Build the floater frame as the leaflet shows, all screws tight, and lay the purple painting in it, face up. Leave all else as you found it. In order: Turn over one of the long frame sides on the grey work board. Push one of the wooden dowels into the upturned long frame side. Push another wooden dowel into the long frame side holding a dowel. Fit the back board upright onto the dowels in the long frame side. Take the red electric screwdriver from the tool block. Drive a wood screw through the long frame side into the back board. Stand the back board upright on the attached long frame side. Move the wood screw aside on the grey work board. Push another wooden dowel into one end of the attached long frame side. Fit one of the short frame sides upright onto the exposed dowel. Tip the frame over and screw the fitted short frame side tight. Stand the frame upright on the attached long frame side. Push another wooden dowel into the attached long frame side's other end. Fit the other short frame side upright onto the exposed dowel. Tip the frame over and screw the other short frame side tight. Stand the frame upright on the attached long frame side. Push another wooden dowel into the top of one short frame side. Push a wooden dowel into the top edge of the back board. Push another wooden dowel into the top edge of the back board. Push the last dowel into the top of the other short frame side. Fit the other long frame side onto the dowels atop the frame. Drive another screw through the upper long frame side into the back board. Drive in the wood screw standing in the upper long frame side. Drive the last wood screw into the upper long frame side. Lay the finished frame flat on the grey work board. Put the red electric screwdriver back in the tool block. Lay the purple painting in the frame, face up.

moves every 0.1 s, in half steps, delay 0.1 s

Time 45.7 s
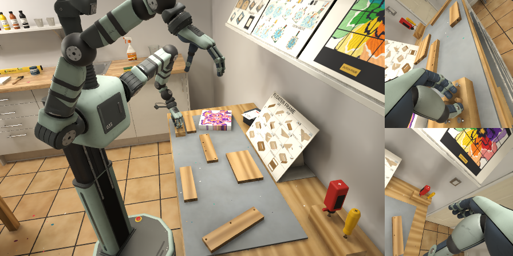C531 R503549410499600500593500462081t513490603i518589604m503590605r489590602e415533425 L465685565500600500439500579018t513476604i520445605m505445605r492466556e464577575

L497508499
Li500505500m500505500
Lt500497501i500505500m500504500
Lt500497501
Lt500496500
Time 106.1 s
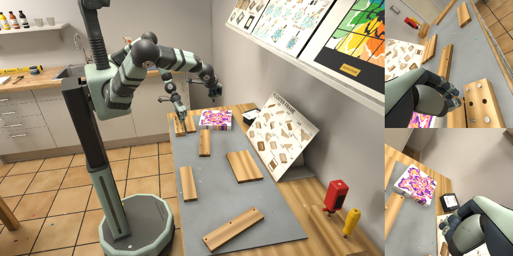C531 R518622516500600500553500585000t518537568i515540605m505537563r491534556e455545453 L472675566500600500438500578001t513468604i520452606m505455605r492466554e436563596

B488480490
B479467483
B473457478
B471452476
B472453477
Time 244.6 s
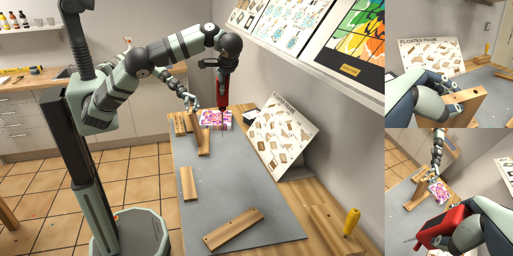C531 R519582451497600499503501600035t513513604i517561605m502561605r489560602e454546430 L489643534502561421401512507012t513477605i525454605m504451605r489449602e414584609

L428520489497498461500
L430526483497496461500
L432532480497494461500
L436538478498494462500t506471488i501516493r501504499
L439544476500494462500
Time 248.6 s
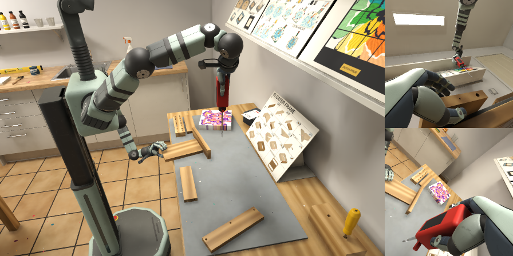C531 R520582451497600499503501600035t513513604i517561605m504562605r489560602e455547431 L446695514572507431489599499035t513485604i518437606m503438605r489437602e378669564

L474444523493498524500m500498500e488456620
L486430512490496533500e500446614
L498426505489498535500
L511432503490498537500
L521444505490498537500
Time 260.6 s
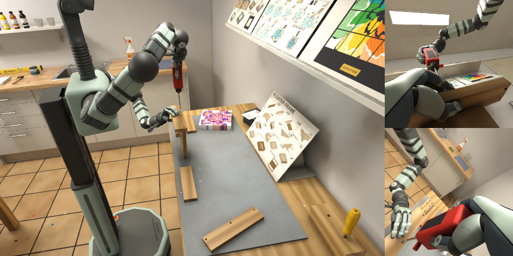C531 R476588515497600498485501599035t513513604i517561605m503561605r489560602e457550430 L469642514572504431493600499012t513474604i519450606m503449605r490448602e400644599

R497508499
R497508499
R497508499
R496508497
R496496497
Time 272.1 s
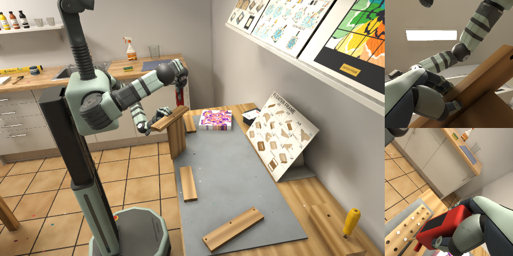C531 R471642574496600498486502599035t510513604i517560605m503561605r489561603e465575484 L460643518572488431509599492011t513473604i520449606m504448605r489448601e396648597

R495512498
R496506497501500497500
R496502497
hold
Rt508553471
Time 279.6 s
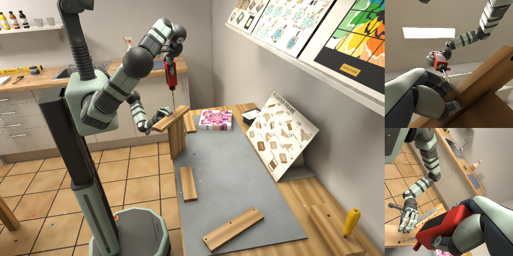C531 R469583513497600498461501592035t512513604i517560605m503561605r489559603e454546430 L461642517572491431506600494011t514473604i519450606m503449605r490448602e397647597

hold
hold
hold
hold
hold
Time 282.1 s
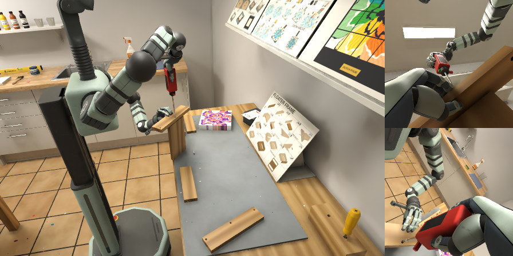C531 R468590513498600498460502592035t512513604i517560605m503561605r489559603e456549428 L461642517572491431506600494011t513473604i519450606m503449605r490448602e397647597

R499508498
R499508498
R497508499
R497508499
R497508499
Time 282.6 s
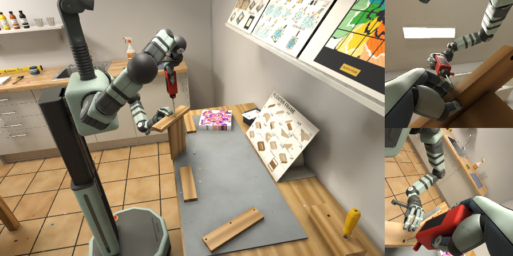C531 R468593513498600497460502592035t512513604i517560605m503561605r489559603e457550427 L461642517572491431506600494011t513473604i518450606m503449605r490448602e397647597

R497508499t507553471r502489496
R497508499
R497510499e510512501
R497510499
R497496499m501484495r502491497e498496501
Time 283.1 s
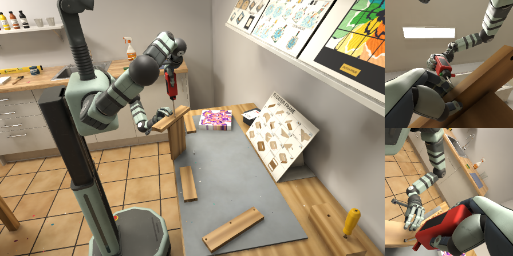C531 R468596513498600498460501592035t513513604i517560605m503561605r489559602e458552427 L461642517572491431506600494011t513474604i518450606m503449605r490448602e397647597

R499496498 L499498498
hold
hold
hold
hold
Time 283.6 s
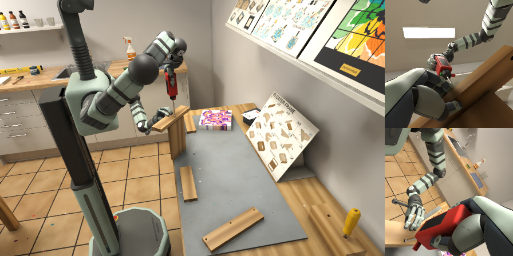C531 R468595513498600497460502591035t513513604i517560605m504561605r489559602e458551427 L461642517572491431506600494011t513474604i518450606m503449605r490448602e397647597

R496500497
R496506497
R497510499
R497516499
R499522498
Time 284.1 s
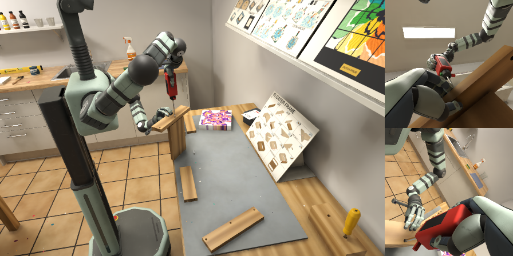C531 R468596513499600498460501591035t513513604i517560605m504561605r489559602e458551427 L461642517572491431506600494011t513474604i518450606m503449605r490448602e397647597

R498526496
R500528496t507553469i499470487m500483493r501492498
R502530495
R503530496
R503530496
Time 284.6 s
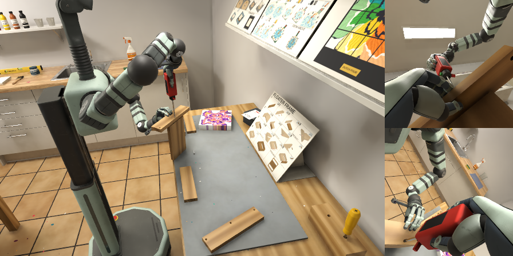C531 R467596513499600499459501591035t513513604i519560605m504561605r489559602e458552427 L461642517572491431506600494011t513474604i518450606m503449605r490448602e397647597

R502530495
R502532495
hold
hold
R502530495
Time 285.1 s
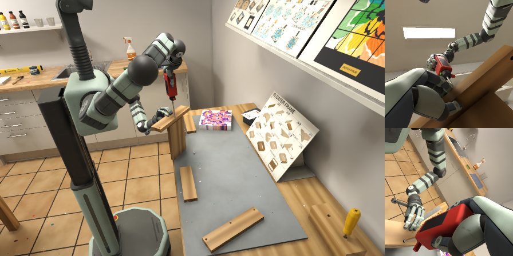C531 R467597513499600499459501591035t512513604i520560605m504561605r489560602e458552427 L461642517572491431506600494011t513474604i518450606m503449605r490448602e397647597

R502532495
hold
hold
R501532493
hold
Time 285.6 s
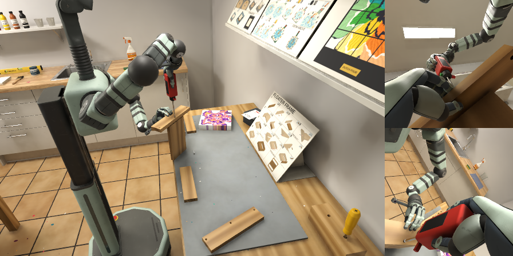C531 R467597513499600499459501591035t511513604i520560605m504562605r489560602e458552427 L461642517572491431506600494011t513474604i518450606m503449605r490448602e397647597

hold
R502532495
Rt510553471r501492498
hold
R502532495
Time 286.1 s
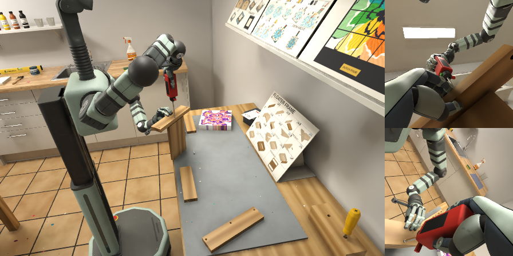C531 R467598513499600499459501591035t508513603i520560605m505562605r489562602e458552427 L461642517572491431506600494011t513474604i518450606m503449605r490449602e397647597

hold
hold
R502532495
hold
Rm499482494r501491498
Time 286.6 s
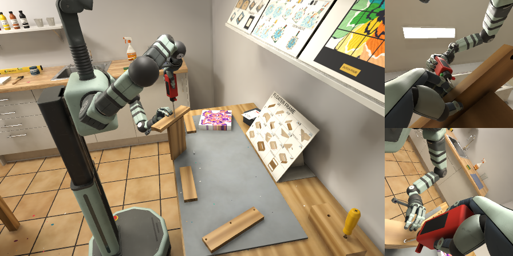C531 R467598513499600499459501591035t507514603i520559605m505563605r489563602e458552427 L461642517572491431506600494011t513474604i518450606m503450605r490449602e397647597

R502532495
hold
hold
R501532493t513552472r500491498
hold
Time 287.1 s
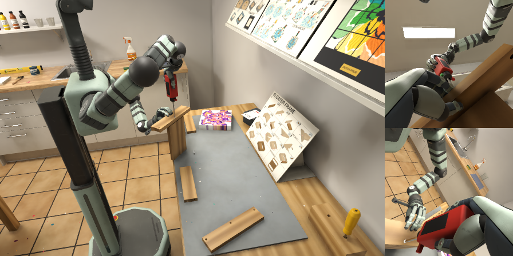C531 R467599513499600499459501591035t505514603i520559605m505563605r490564602e459553427 L461642517572491431506600494011t513474604i518450605m503450605r490449602e397647597

hold
hold
R504530495r501491498
R503532494
hold
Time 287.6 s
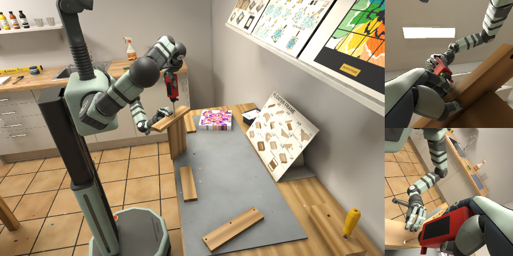C531 R467599513498600499458500591032t495516601i520557604m506565605r488564602e459553427 L461642517572491431506600494012t513474604i518451605m503450605r490449602e397647597

Rt523549475i496474489
R502530495
R502530495
R502530495 Lt507460478i498525486m502510495r499502499
Lt507460478r500503499
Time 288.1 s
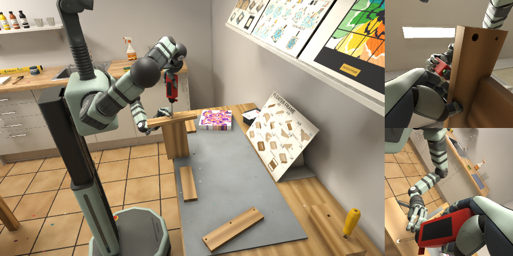C531 R467600513497600498459501591031t494516600i521555604m507564605r488561601e459553427 L461642517572491431506600494012t511476605i518452605m503451604r490451601e397647597

Li498524487m501508496
R503530496
hold
R502532495
hold
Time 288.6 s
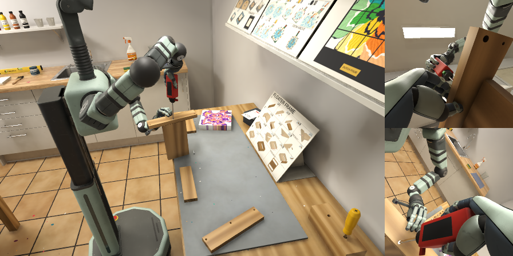C531 R467600513498600498460501591031t493517600i521555604m507564605r488561601e459553427 L461642517572491431506600494012t512476605i518452605m504451604r490452601e397647597

hold
hold
hold
hold
Lt508460477m500507497
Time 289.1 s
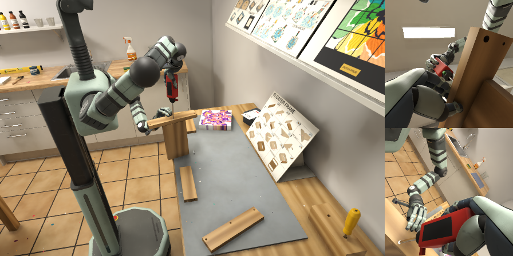C531 R467600513498600498460501591031t493517600i521555604m507564605r488561601e459553427 L461642517572491431506600494012t512476605i518452605m504451604r490452601e397647597

hold
hold
hold
hold
hold
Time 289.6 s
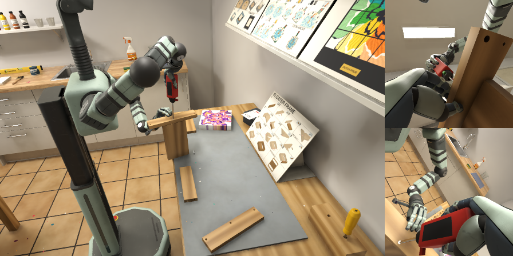C531 R467600513498600498460501591031t493517600i521555604m507564605r488561601e459553427 L461642517572491432506600494012t512476605i518452605m504451604r490452601e397647597

hold
hold
hold
hold
hold
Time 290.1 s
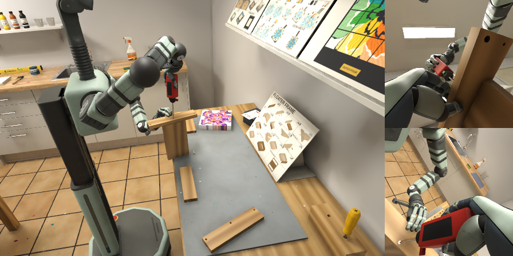C531 R467600513498600498460501591031t493517600i521555604m507564605r488561601e459553427 L461642517572491432506600494012t512476605i518452605m504451604r490452600e397647597

hold
hold
hold
Lt509460477
hold
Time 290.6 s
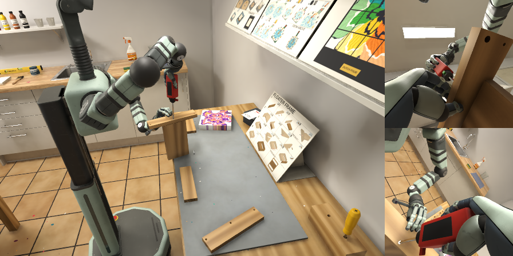C531 R467600513498600498460501591031t493517600i521555604m507564605r488561601e459553427 L461642517572491432506600494012t512476605i518452605m504451604r490452600e397647597

hold
R502526495
R502520495
R500514496
R500506496
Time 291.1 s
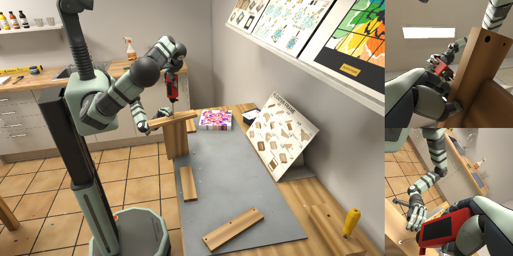C531 R467600513497600497460502591031t494517600i521555604m507565605r488561601e459553427 L461642517572491432506600494012t513475605i518452605m504451605r490452601e397647597

R500488496
R499474498
R498460501m498479493r502493499
R493466499
R493480499
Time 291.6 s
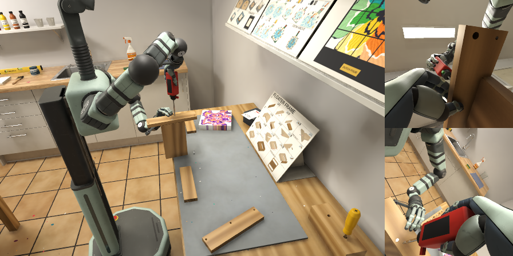C531 R468595513497600497460501592032t496517601i521557605m506565606r488561602e457551427 L461642517572491431506600494012t513475605i518451605m504450605r490452601e397647597

hold
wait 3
L497498499
hold
R496498500
hold
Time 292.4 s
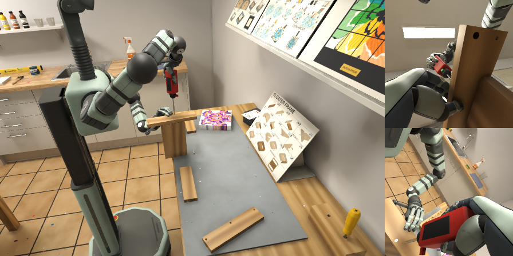C531 R468594513498600497460501592032t496516601i521557605m506565606r488561602e457550427 L461642517572491431506600494012t514475604i518451605m504450605r490452601e397647597

Rt520549475i496473487
hold
hold
R514494476502506499500 L507496508500494500500
R533488452502510499500 L517494516500488500500
R552484431504514498500 L528494514504484500500
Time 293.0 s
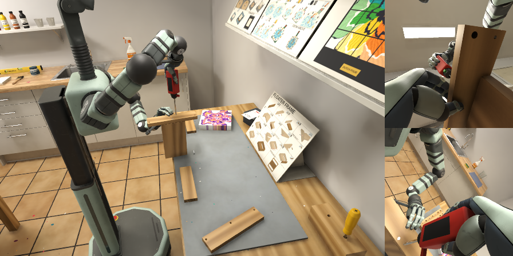C531 R470593510498600498462501593032t494517600i519557605m506565606r488561602e456550426 L462642518574492433506600494012t514475604i518451605m504450605r490453600e397647597

R562484421504516498500 L535494506508484502500
R566482417504518498500 L540494494514484504500
R566482417504518498500e486504474 L543496483517484507500t504462478i498527486r500501500
R567482418504516498500 L536498469521486509500
R566482419502516499500 L528500460525490512500t502465480i498530485m500510496r500501500
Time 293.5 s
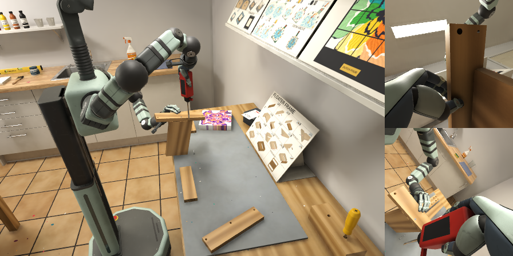C531 R486589489499600502476498597032t494517600i519557605m506565606r488561602e451551415 L473640518583500444503600505011t517471604i518447606m504449606r490454600e401645597

R566482419501518497500 L522502452525494512500
R566482419503518496500 L519506451525494514500
R566482419503518496500 L519510451525494514500t501467481i498532483m501512494r500501500e526492486
R566482421504516498500 L521514455525494514500e525494484
R566480421502516499500 L524518455525494514500t500468482
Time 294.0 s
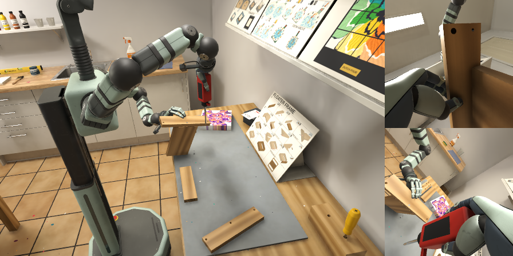C531 R504585467501600505492495600032t494517600i519557605m506565606r488561602e448549414 L479640505585519451493596526010t517469603i518446607m504447606r490455600e409641595

R564482425501516497500 L525522457525492514500
R554484439501516497500 L526524463524490514500
R539488454501512497500 L525526471522486515500t499470483i498534483m499514493r500501500
R519492476 L524528473522484515500
R504494495t521548477r502492498 L525530475522484515500
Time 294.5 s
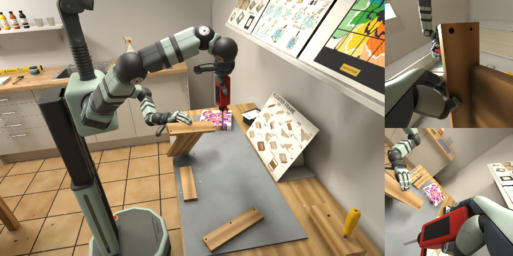C531 R519582450503600507504493600032t494517600i519557605m506565606r488561602e451547421 L487643495586537464480588542010t517468603i518444607m504446607r490456600e417640588

L527522479518484513500
L529510478516484512500t502465481i498530484m501514494
L528514476516484512500t504463479i498527485m501512494
L527514479516484512500e532486458
L523514483513486511500e533478464
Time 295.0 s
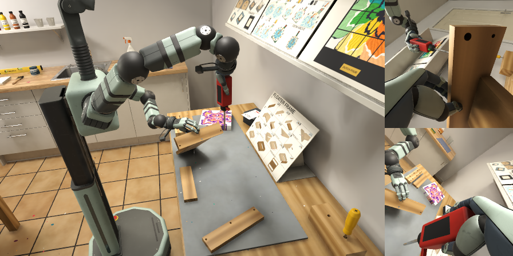C531 R519582450503600506504494600032t494517600i519557605m506565606r488561602e451547422 L495650489584552484462576552012t512474604i518451606m504449605r490457600e424640577

L518510491509490509500e525480475
L508504498
L499498503503498501500
R493496504
hold
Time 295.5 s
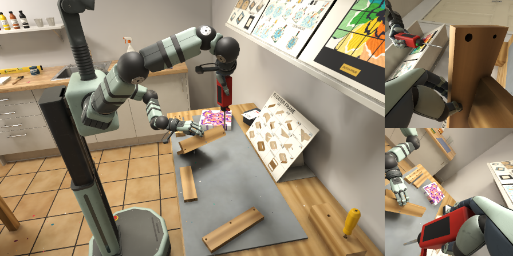C531 R519582450503600506504494600032t494517600i519557605m506565606r488561602e451547421 L499653487582557493455571554012t512474604i518451606m504449605r490457600e429637572

Lt506462478i498525486m500511495
hold
hold
R493496504
L494496501
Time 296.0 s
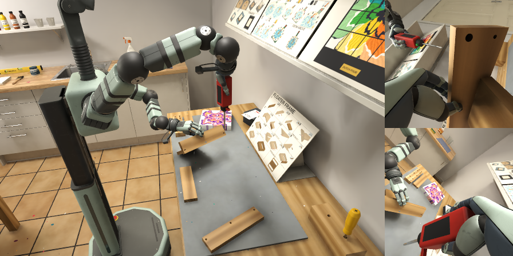C531 R519582450503600506504494600032t494517600i519557605m506565606r488561602e451547421 L499653487582557493455571554012t512474604i518451606m504449605r490457600e429637571

hold
hold
hold
L502502495504496503500
L509510488509492504500e517488473
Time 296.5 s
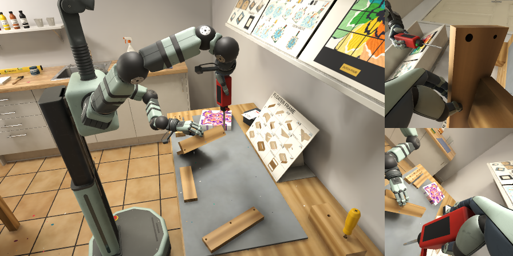C531 R519582450503600506504494600032t494517600i519557605m506565606r488561602e451547421 L499653487582557493455571554012t512474604i518451606m504449605r490457600e429637571

L514514483514488506500t507462478e525480462
Rt520548477i498473487 L518518483517486507500e528476455
L522520486516486509500e525478457
L526522493515486510500e519480463
Ri497475488e510504510 L526522497514484513500e515484465
